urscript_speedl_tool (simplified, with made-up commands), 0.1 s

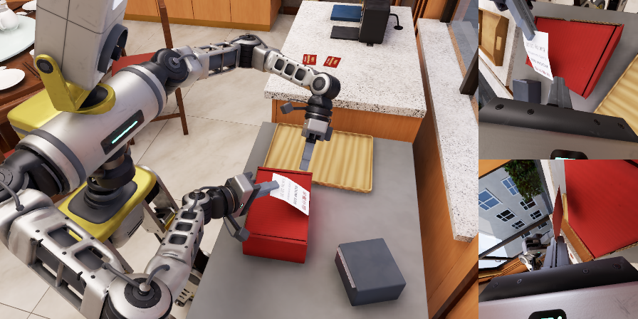R 57 641 581, 81 27 52, -34 94 6, 0. L 144 649 658, -26 78 -57, 6 61 79, 0. Base. Camera 1600, -3 69 73, 100 4 0

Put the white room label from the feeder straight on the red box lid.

right: speedl(in_tool([-0.023, 0.009, 0.003, 0.00, 0.00, 0.00]), a=5)
right: rq_move(254)
left: speedl(in_tool([0.000, 0.000, 0.000, 0.00, 0.00, 0.00]), a=5)
left: rq_move(255)
set_base([0.000, 0.000, 0.00])
